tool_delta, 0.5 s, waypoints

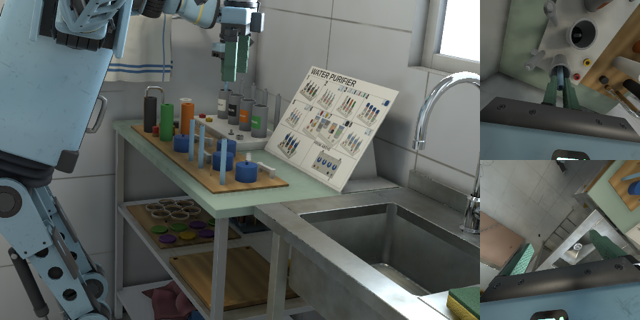R 4 190 1249, -1 100 0, 19 0 98, 110. L -24 369 2250, -1 100 1, -75 0 -66, 12. Base. Camera 543, 2 28 96, 100 -6 0

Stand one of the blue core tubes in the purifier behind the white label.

R500500500 L500500529500500500515
